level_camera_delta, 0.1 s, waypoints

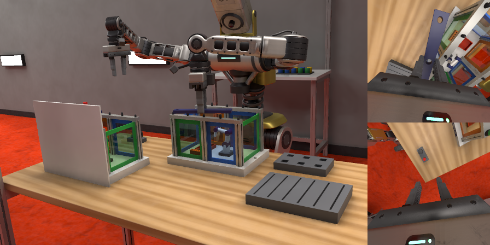R -296 161 1642, 0 100 0, -76 0 -65, 39. L 43 251 1189, 0 100 -1, 29 1 96, 25. Base. Camera 477, -2 24 97, 100 7 0

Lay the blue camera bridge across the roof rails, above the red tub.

R500500500501499501500 L499487529500474499475 B500500500
